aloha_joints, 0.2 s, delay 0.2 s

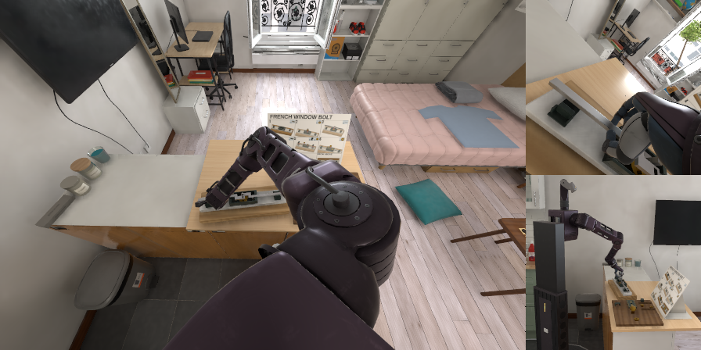R joints 64 32 -123 81 27 -63 133, 484 -213 96, 0 0 -100, 75 -66 0, 3, tips 14 27 90, 15 48 92, 6 38 53, -9 36 47, -19 36 43. Torso joints 919. Base. Head -48 55. Camera 100 -56 809, 38 -42 -82, -74 -67 0
[1.108, 0.550, -2.140, 1.412, 0.470, -1.095, 2.324, 0.03, 0.014, 0.027, 0.090, 0.015, 0.048, 0.092, 0.006, 0.038, 0.053, -0.009, 0.036, 0.047, -0.019, 0.036, 0.043, 0.919, 0.000, 0.000, 0.000, -0.837, 0.959]

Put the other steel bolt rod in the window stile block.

[1.116, 0.566, -2.113, 1.335, 0.653, -0.936, 2.159, 0.00, 0.015, 0.034, 0.087, 0.016, 0.041, 0.087, 0.006, 0.038, 0.053, -0.009, 0.036, 0.047, -0.018, 0.036, 0.043, 0.919, 0.000, 0.000, 0.000, -0.836, 0.959]
